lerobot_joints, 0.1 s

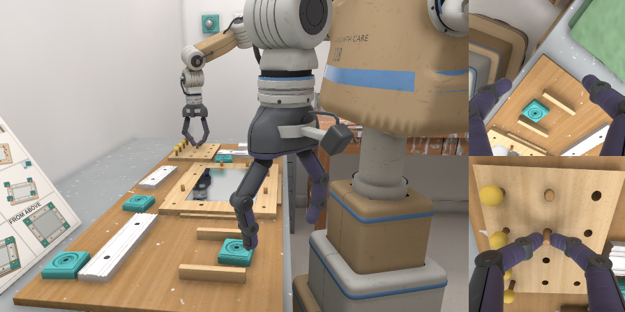R joints 93 49 -123 61 -62 16 -57, 426 -506 51, 0 0 -100, -96 29 0, 5, tips 0 -11 145, 0 10 146. L joints 117 51 -120 114 -74 11 -6, 356 348 171, 0 0 -100, 91 41 0, 80, tips 0 48 146, 0 -48 146. Torso joints 531. Base. Camera 465 691 374, -14 -94 -30, -99 16 -3
{"right_j1.pos": 92.9, "right_j2.pos": 49.0, "right_j3.pos": -123.0, "right_j4.pos": 61.1, "right_j5.pos": -62.1, "right_j6.pos": 15.8, "right_j7.pos": -57.2, "right_grip.pos": 4, "right_thumb_x.pos": 0.0, "right_thumb_y.pos": -11.5, "right_thumb_z.pos": 145.1, "right_index_x.pos": 0.0, "right_index_y.pos": 9.9, "right_index_z.pos": 145.9, "left_j1.pos": 117.2, "left_j2.pos": 50.6, "left_j3.pos": -120.3, "left_j4.pos": 113.8, "left_j5.pos": -74.5, "left_j6.pos": 11.1, "left_j7.pos": -5.7, "left_grip.pos": 63, "left_thumb_x.pos": 0.0, "left_thumb_y.pos": 48.4, "left_thumb_z.pos": 146.1, "left_index_x.pos": 0.0, "left_index_y.pos": -48.0, "left_index_z.pos": 146.3, "t1.pos": 531.2, "forward.pos": 0.0, "left.pos": 0.0, "turn_left.pos": 0.0}

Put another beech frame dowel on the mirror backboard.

{"right_j1.pos": 95.9, "right_j2.pos": 50.1, "right_j3.pos": -122.7, "right_j4.pos": 63.4, "right_j5.pos": -64.9, "right_j6.pos": 15.4, "right_j7.pos": -57.0, "right_grip.pos": 0, "right_thumb_x.pos": 0.0, "right_thumb_y.pos": -2.2, "right_thumb_z.pos": 140.9, "right_index_x.pos": 0.0, "right_index_y.pos": -4.9, "right_index_z.pos": 138.9, "left_j1.pos": 117.2, "left_j2.pos": 50.6, "left_j3.pos": -120.3, "left_j4.pos": 113.8, "left_j5.pos": -74.5, "left_j6.pos": 11.1, "left_j7.pos": -5.7, "left_grip.pos": 64, "left_thumb_x.pos": 0.0, "left_thumb_y.pos": 48.7, "left_thumb_z.pos": 146.1, "left_index_x.pos": 0.0, "left_index_y.pos": -48.1, "left_index_z.pos": 146.2, "t1.pos": 531.2, "forward.pos": 0.0, "left.pos": 0.0, "turn_left.pos": 0.0}
